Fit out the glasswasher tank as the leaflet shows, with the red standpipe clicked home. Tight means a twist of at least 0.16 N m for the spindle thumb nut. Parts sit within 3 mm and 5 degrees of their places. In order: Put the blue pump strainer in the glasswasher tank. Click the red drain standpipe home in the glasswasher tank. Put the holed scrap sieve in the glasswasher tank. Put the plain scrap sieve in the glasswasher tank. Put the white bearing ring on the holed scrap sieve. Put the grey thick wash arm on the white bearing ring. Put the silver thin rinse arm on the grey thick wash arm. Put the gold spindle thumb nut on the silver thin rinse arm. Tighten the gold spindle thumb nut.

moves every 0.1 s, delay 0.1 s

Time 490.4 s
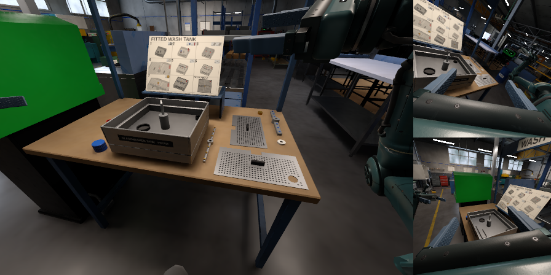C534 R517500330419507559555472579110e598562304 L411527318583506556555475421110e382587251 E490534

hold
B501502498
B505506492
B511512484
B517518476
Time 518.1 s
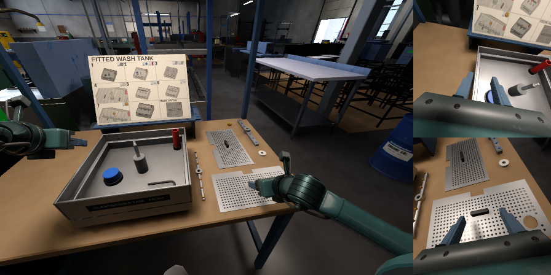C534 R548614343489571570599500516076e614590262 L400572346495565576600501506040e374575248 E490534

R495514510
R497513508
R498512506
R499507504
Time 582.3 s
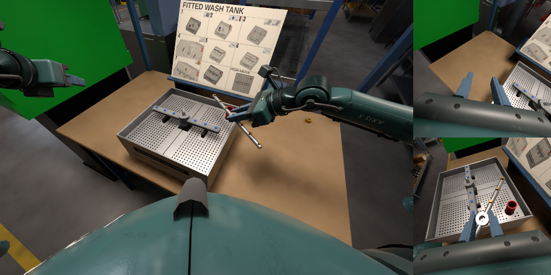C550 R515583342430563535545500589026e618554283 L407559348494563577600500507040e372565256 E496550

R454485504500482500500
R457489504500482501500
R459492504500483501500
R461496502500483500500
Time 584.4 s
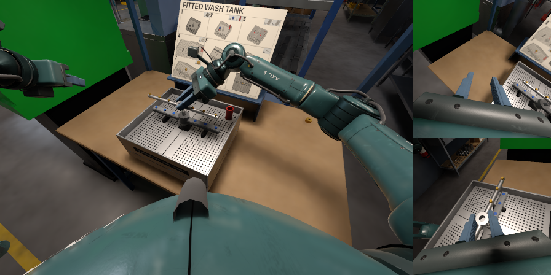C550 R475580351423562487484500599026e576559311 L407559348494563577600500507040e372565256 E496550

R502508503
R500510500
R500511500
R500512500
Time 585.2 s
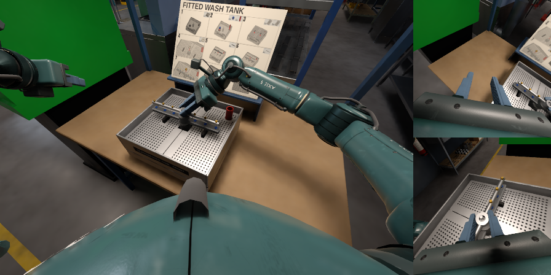C550 R475589352423562488484499599026e575563310 L407559348494563577600500507040e372565256 E496550

hold
hold
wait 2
R500501500500500500518
hold
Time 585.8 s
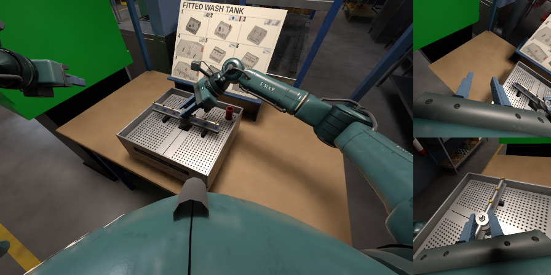C550 R476590352423562488484499599026e575564310 L407559349494563577600500507040e372565256 E496550

hold
hold
hold
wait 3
R504488501
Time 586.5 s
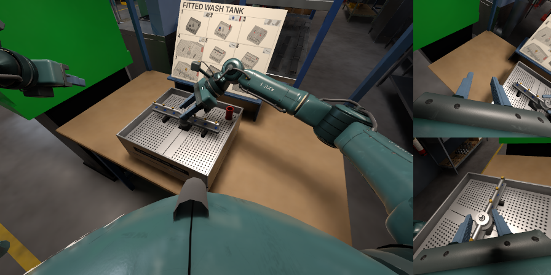C550 R476590352423562488484499599044e575564310 L407559348494563577600500507040e372565256 E496550

R510476502500501500510
R521471505500506499500
R530472507500512499500
R536479508500516500500e537485489
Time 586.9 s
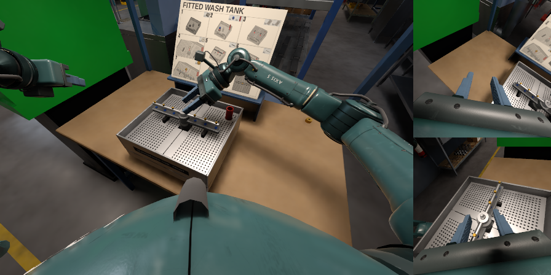C550 R480582353423563491488499599053e580560310 L407559348494563577600500507040e372565256 E496550

R538487509500518500500
R541495509500518499500
R545498508500518499500
R548503507500519500500
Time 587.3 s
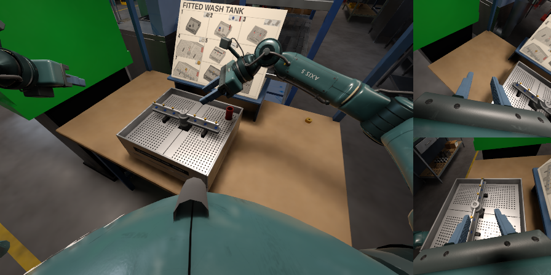C550 R495575357423563509511499599054e596555303 L407559349494563577600500507040e372565256 E496550

R550506507500519500500
R552508506500518500500
R553508506500518500500
R554509506499518500500
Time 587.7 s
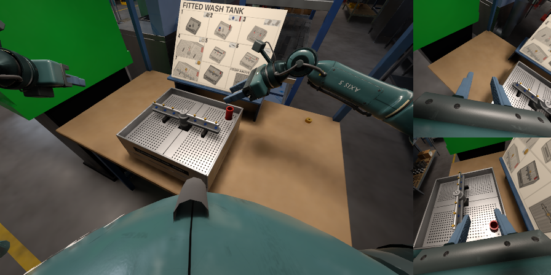C550 R519577360430563533542499591054e612553291 L407559348494563577600500507040e372565256 E496550

R554510506500519500500
R553511506500519500500
R553512507500518500500
R553513508500518499500
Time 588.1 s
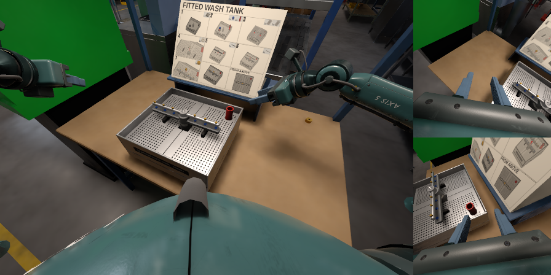C550 R540581363440563549563500577054e623551276 L407559348494563577600500507040e372565256 E496550

R552515508500519499500
R551516509500519500500
R551518510500519500500
R551520511500519500500
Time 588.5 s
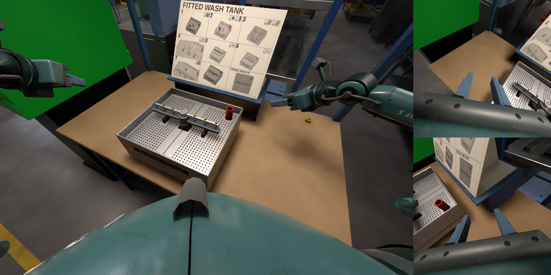C550 R563587366456563564582500557054e627548266 L407559348494563577600500507040e372565256 E496550

R550522511499519500500
R549523512499519500500
R549524512500518499500e500501500
R549524512500518499500
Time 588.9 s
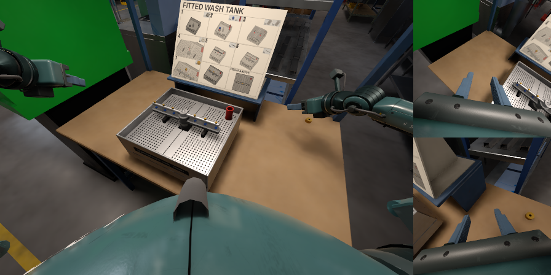C550 R588598372479564574596501527054e629549263 L407559348494563577600500507040e372565256 E496550

R549523512500519500500
R548525512500519500500
R547525512500518500500
R539526514500515500500
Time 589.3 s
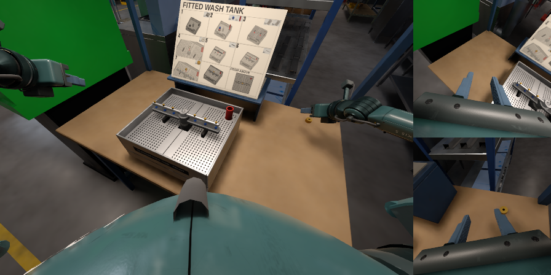C550 R609608377500564577600500500054e627552265 L407559348494563577600500507040e372565256 E496550

R528527515500511499500
R516523514500506499500
R507517511500502500500
R502508506
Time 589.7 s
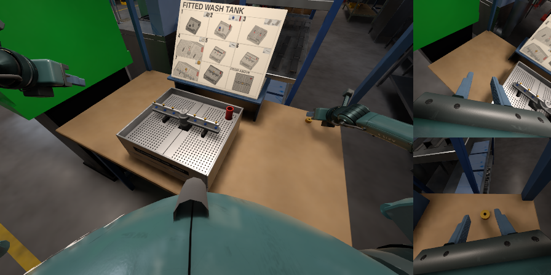C550 R622620383513564575599500483054e623559271 L407559348494563577600500507040e372565256 E496550

hold
hold
hold
hold
R501508504500501500500
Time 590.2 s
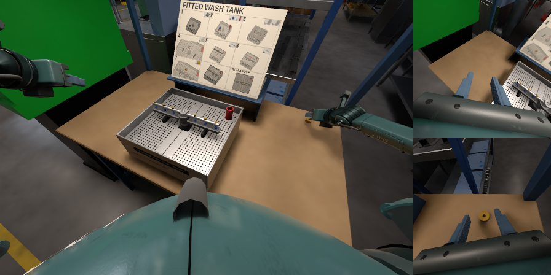C550 R623622385513564575598500483054e622560273 L407559348494563577600500507040e372565256 E496550

R502515508
R501517509
R501516507
R501514506
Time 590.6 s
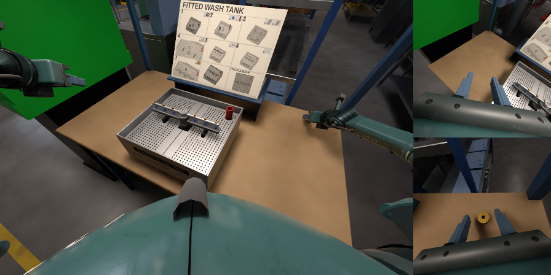C550 R623628388514564575598500482054e619563276 L407559348494563577600500507040e372565256 E496550

R501512505
R501506504
hold
hold
